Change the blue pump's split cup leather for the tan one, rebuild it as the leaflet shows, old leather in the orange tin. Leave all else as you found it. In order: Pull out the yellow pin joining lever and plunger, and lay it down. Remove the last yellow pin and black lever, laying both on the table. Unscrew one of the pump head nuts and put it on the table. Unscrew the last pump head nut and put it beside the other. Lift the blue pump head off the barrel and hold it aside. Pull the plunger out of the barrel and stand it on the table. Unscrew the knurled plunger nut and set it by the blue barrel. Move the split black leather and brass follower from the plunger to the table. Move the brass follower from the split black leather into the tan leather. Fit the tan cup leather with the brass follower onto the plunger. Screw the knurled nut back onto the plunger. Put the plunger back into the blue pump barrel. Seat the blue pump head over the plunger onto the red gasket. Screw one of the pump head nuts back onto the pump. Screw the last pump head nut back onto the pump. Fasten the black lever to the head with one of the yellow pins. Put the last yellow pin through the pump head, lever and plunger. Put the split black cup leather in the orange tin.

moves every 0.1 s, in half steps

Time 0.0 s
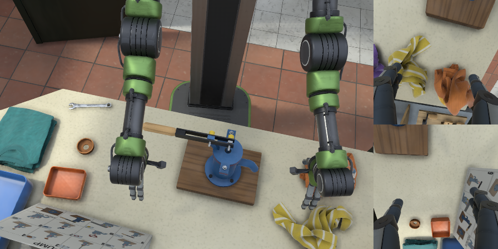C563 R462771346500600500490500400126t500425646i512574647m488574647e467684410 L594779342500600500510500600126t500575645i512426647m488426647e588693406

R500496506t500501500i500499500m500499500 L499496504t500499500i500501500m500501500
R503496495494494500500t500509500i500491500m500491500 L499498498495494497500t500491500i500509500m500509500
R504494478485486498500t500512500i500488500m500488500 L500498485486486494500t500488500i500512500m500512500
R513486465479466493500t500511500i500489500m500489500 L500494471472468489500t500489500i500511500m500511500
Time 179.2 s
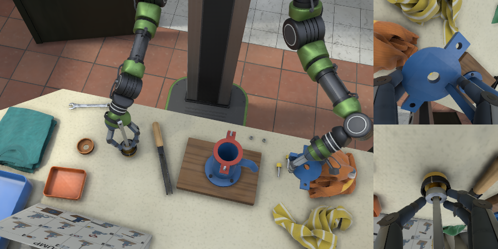C563 R443805387517588456594499534037t500472645i512531647m488522645e468725497 L592779356482598491408480467066t500543643i512459645m488461645e588719447

R505498503500594500500t500499499i500500499
R504496499499610502500
R505496496499628502500i500499500m500501500
R505496494501642502500
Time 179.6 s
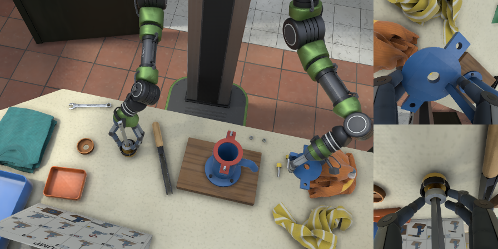C563 R443805387491588454598499480039t500471644i512531646m488524645e468725490 L592779356482598491408480467066t500543643i512459645m488461645e588719447

R507496494500650500500t500501500
R507496494502650499500t500497502i500496500m500499502
R507496496502632501500i500495500
R504494499504610501500m500498501
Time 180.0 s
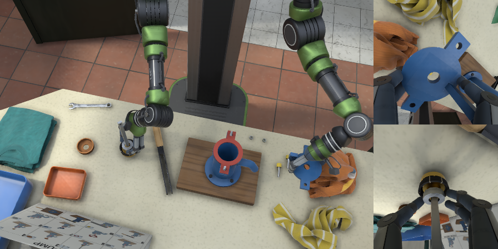C563 R443805386461588472555498417041t500469645i512528646m488525646e470719465 L592779356482598491408480467066t500543643i512459645m488461645e588719447

R502494501504576499500i500496500m500497500
Rt500501500i500501500m500499500
R499498504501502498500t500506499i500498500m500497500
R497500505501462498500t500512497i500494498m500494498
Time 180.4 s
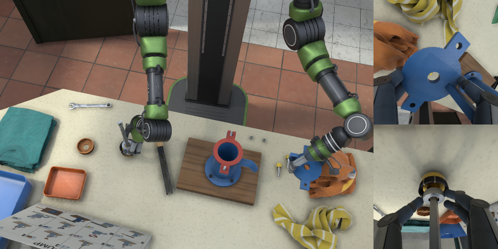C563 R443805386454588487527500404039t500468646i512525646m488522646e470713453 L592779356482598491408480467066t500543643i512459645m488461645e588719448

R496500509499418498500t500517495i500489497m500489497
R496500507500384500500i500490497
R493500512500360500500t500515496i500488497m500489497
R491498513501350502500
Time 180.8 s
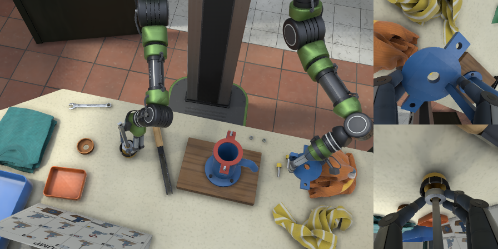C563 R443805386468589467571499429032t500472644i512523646m488520646e469721472 L593779356481598491408480467066t500543643i512459645m488461645e588719447

R491498511499350502500
R491498511499358504500
R492498509497374505500
R492498509497390505500
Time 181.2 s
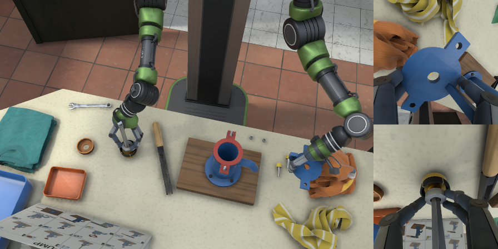C563 R443805386501589454600498499032t500473644i512523646m488520646e467725493 L592779356481598491408480467066t500543643i512459645m488461645e588719447

R492498507497408503500
R492498507497424503500
R493498504497442503500
R493498504497460503500t500511498i500491498m500492498
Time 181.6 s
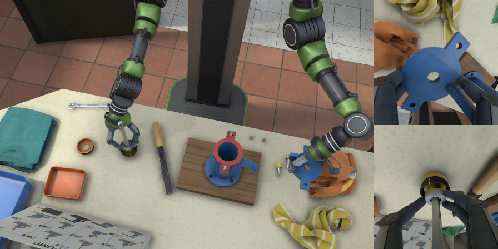C563 R443805387521589458591499542032t500473644i512523646m488520646e467725496 L593779356481598491408480467066t500543643i512459645m488461645e588719447

R495498504498480501500t500504499i500497499m500497499
R497496503498500501500t500499500i500501500m500501500
R499496502500522500500t500498500i500502500m500502500
R501498504500542500500t500497500i500503500m500503500
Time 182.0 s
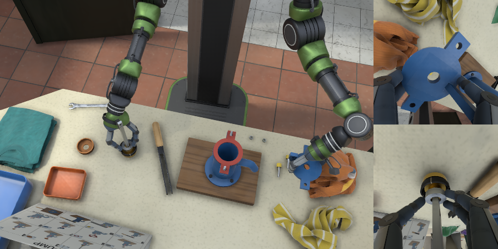C563 R443805387522588459588499547036t500471645i512525646m488522646e468725497 L592779356481598491408480467066t500543643i512459645m488461645e588719447

R503498503500560500500t500496500i500503500m500503500
R503498503498576501500m500503500
R504498501499594502500t500500499i500503500m500504500
R504498499499610502500t500501500i500503500m500506500
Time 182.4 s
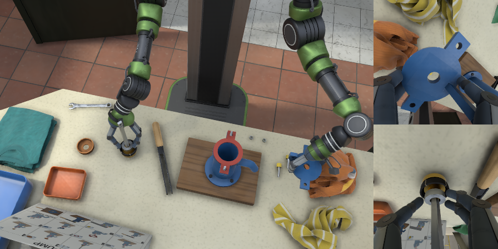C563 R443805387506589454599499512042t500468645i512528647m488525646e468725496 L592779356482598491408480467066t500543643i512459645m488461645e588719447

R505496496499628502500
R505496496498640501500t500500501m500504500
R507496494500650500500
R507498494502650499500t500503500i500496500m500496500
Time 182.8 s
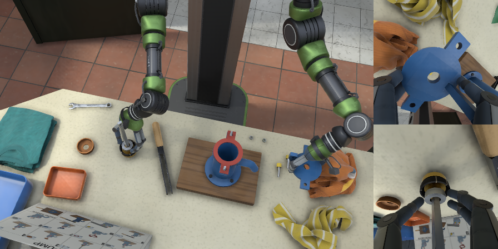C563 R443805386474588460583499444045t500468645i512530647m488530646e469723479 L592779356482598491408480467066t500543643i512459645m488461645e588719447

R505496496504634499500t500504500i500495500
R504494499504610501500t500505500i500495500
R502494501504576499500t500499500i500501500m500496500
Rt500499500i500501500m500496501
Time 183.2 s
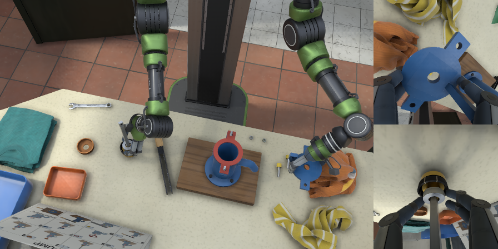C563 R443805386455588484533499406040t500470646i512528647m488526646e470715455 L592779356482598491408480467066t500543643i512459645m488461645e588719447

R500498506501502498500t500503499i500498499m500500501
R498500507501462498500t500509498i500493499m500497499
R496502509501418498500t500515496i500489497m500493497
R496500509500384500500t500514496i500490498m500492497
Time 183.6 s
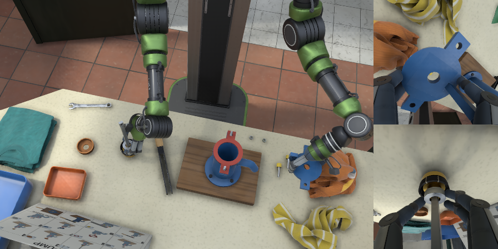C563 R443805386458588480543500410033t500473645i512525646m488522646e470717459 L593779356481598491408480467066t500543643i512459645m488461645e588719448

R493498510498362501500t500514496i500490497m500493498
R493498510499350502500i500488497
R491496511499352502500t500514496i500486496m500492498
R491496511499358504500
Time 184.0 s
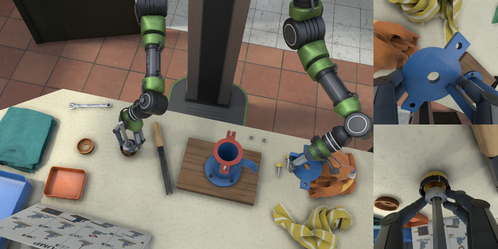C563 R443805386484589457593498463031t500475644i512526646m488521645e468724485 L593779356481598491408480467066t500543643i512459645m488461645e588719447

R491498511499374504500t500513497i500485496
R492498509497390503500
R492498507497408503500
R491498505497424503500
